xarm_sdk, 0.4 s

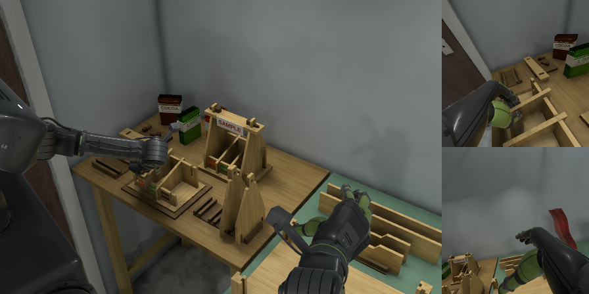R 474 -209 446, 36 76 -55, 92 -18 35, 96, tips 15 -12 123, 21 106 124, 4 106 125, -13 107 122, -28 104 102. L 513 476 78, 36 14 -92, 29 -96 -4, 2, tips 14 -38 124, 23 -55 126, 5 -56 125, -10 -43 56, -22 -42 51. Base. Camera 5 -589 1027, 47 65 -60, 79 -61 -4
right.set_servo_cartesian([474.5, -208.8, 445.6, 147.4, -49.5, 104.6])
right.set_gripper_position(850)
right.move_thumb(14.9, -11.9, 123.1)
right.move_index(21.1, 105.6, 124.2)
right.move_middle(3.9, 106.2, 125.3)
right.move_ring(-12.6, 106.7, 121.6)
right.move_little(-28.1, 104.4, 102.2)
left.set_servo_cartesian([512.9, 476.2, 77.7, -177.7, -22.4, 15.8])
left.set_gripper_position(22)
left.move_thumb(14.4, -38.1, 124.1)
left.move_index(22.9, -55.3, 125.7)
left.move_middle(5.3, -55.8, 124.9)
left.move_ring(-9.8, -43.3, 55.6)
left.move_little(-22.2, -42.3, 50.7)
base.move(0.0, 0.0, 0.0)

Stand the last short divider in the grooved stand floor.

right.set_servo_cartesian([474.6, -208.6, 445.6, 147.3, -49.5, 104.7])
left.set_servo_cartesian([512.8, 476.6, 75.4, -177.7, -22.5, 15.8])
left.set_gripper_position(0)
left.move_thumb(16.4, -59.1, 116.1)
left.move_index(20.9, -41.3, 119.7)
left.move_middle(5.1, -46.0, 120.2)
left.move_ring(-9.9, -43.5, 55.5)
left.move_little(-21.5, -41.5, 51.6)
